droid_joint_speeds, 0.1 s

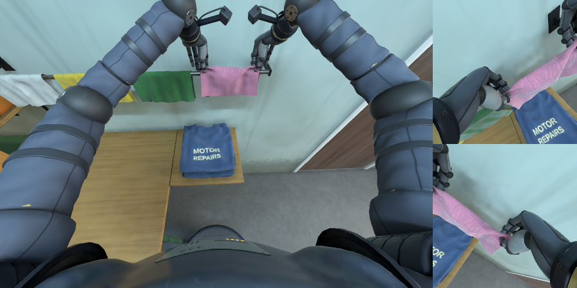R joints 89 36 -67 81 67 -80 37, 667 -181 1277, -1 8 -100, 99 10 0, 3, tips 17 41 122, 21 58 124, 4 61 124, -13 59 122, -27 60 109. L joints 85 12 -59 73 50 -88 47, 668 15 1277, 0 -8 -100, -100 9 -1, 4, tips 16 -40 122, 21 -58 124, 4 -60 124, -12 -58 122, -27 -60 109. Torso joints 853. Base. Head -3 54. Camera 120 -3 1554, 58 -3 -81, -5 -100 0

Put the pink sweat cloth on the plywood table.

[0.03, 0.00, 0.01, 0.01, 0.01, -0.03, 0.00, 1.00, 0.000, 0.000, 0.000, 0.000, 0.000, 0.000, 0.000, 0.000, 0.000, 0.000, 0.000, 0.000, 0.000, 0.000, 0.000, 0.02, 0.00, 0.01, 0.02, 0.01, -0.02, 0.00, 0.99, -0.001, -0.009, 0.001, 0.000, 0.000, 0.000, 0.000, 0.000, 0.000, 0.000, 0.011, 0.002, -0.001, 0.010, 0.000, 0.000, 0.000, 0.000, 0.00, 0.00, 0.00]
